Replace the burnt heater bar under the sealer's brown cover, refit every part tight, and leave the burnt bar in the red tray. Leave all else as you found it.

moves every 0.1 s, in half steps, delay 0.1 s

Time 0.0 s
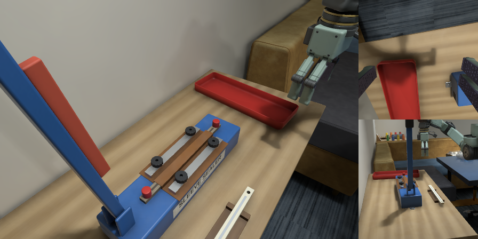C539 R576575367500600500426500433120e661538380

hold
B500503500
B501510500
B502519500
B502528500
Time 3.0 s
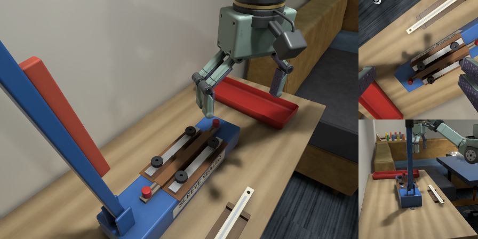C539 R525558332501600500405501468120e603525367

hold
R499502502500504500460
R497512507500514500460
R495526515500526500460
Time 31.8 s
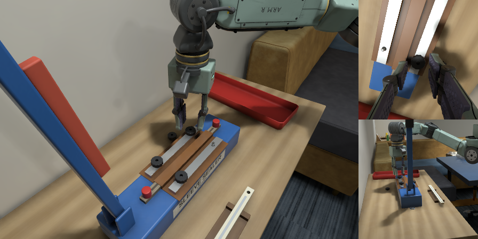C539 R506588356500600500406500534034e594536372

R500518500500534500481e498522508
R500510500500522500500
hold
R500502500
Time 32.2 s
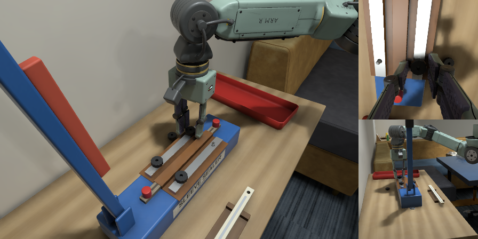C539 R506592356500600500416500555029e594540373

hold
hold
hold
hold
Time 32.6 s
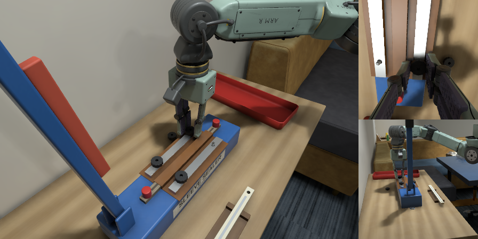C539 R506592356500600500417500555024e594540373

R500502500500458500500
R500502500500418500500
R500502500500400500500
R500500500500398500500
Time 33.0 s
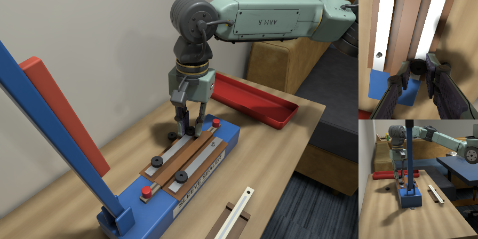C539 R506592356500600500405500530024e594542374

R500500500500398500500
R500500500500400500500
R500500500500402500500
R500500500500400500500e504496500
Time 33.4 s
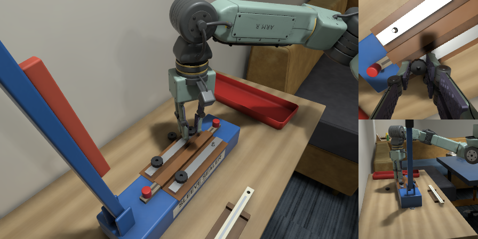C539 R506592356500600500410500457024e592548376

R501500498500400500500
R503500499500398500500e499508502
R503500499500398500500
R503500499500408500510
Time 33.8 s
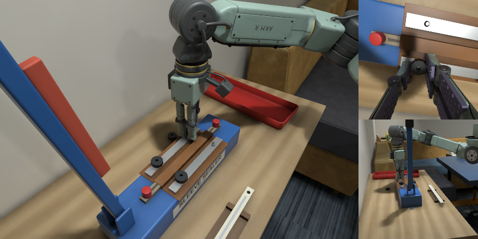C539 R505592356500600500463500407024e592549376

R502500501500442500509
R502500501500478500500
hold
hold
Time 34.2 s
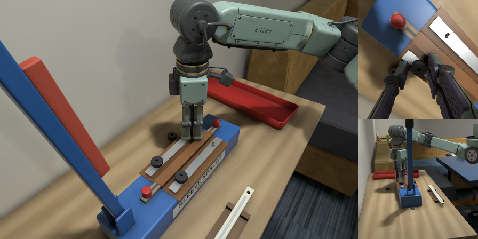C539 R506592357500600500506500400033e591552376

hold
R500500500500546500500
R500500500500592500500
R500500500500612500500
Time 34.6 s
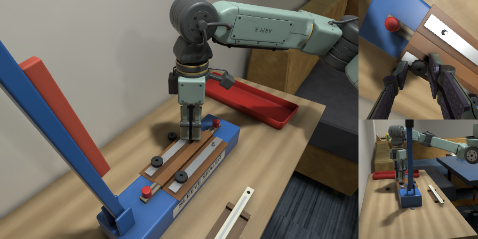C539 R506592357500600500484500401033e592551376

R500500500500614500500
R500500500500614500500
R500500500500610500500e509466491
R500500500500612500500
